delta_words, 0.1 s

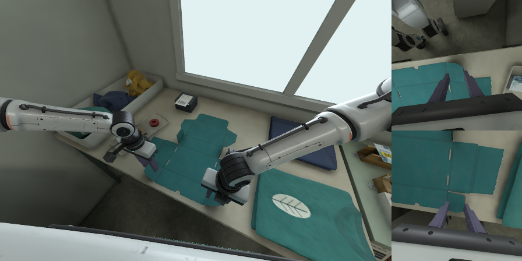R 76 537 135, -6 100 2, 91 6 -41, 46. L -199 534 262, 6 100 -2, -91 6 40, 46. Base. Head 7 49. Camera 582, 0 75 66, 100 0 0

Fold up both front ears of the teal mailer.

R left 1 down 5 away 3 tipaway 2 tipleft 5 close 3 L down 8 near 2 tipnear 2 cw 1 tipright 5 close 4 B500500500 E500499
